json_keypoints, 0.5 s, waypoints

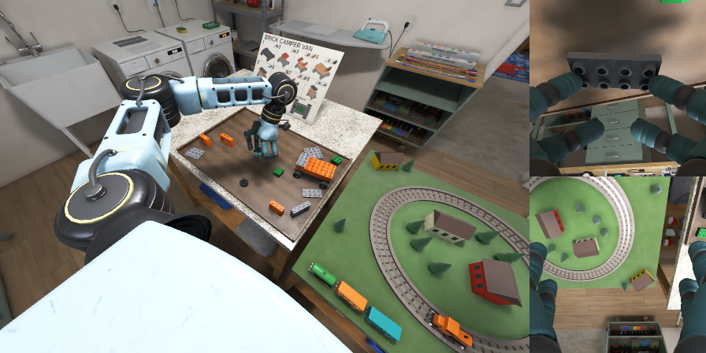R 545 -166 1301, 0 0 -100, 0 100 0, 112, tips 19 -66 131, 19 66 131, -19 66 131, -19 -66 131. L 413 342 975, -36 13 -92, -33 -94 0, 47, tips 19 29 113, 19 -34 117, -19 -19 107, -19 18 107. Base. Head 40 53. Camera 110 49 1408, 46 39 -80, 64 -76 0
{"right": {"points": [545.2, -165.4, 1420.8, 545.1, -231.4, 1300.9, 545.2, -99.7, 1300.7], "thumb": [18.6, -65.9, 131.2], "index": [18.6, 65.7, 131.2], "middle": [-18.6, 65.7, 131.2], "ring": [-18.6, -65.7, 131.2]}, "left": {"points": [456.3, 327.2, 1085.4, 401.9, 311.0, 974.6, 424.2, 373.8, 974.5], "thumb": [18.6, 29.2, 113.2], "index": [18.6, -33.7, 116.7], "middle": [-18.6, -18.5, 107.4], "ring": [-18.6, 18.2, 107.2]}, "base": [0.0, 0.0, 0.000], "head": [0.700, 0.919]}

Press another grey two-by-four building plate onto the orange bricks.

{"right": {"points": [545.7, -165.2, 1420.6, 545.6, -231.2, 1300.6, 545.7, -99.5, 1300.5]}, "left": {"points": [519.4, 196.6, 1104.3, 476.2, 227.3, 993.6, 522.9, 249.7, 993.7], "thumb": [18.6, 21.0, 109.0], "index": [18.6, -20.0, 110.7], "middle": [-18.6, -18.6, 107.3], "ring": [-18.6, 18.1, 107.1]}, "base": [0.1, 0.0, 0.000]}
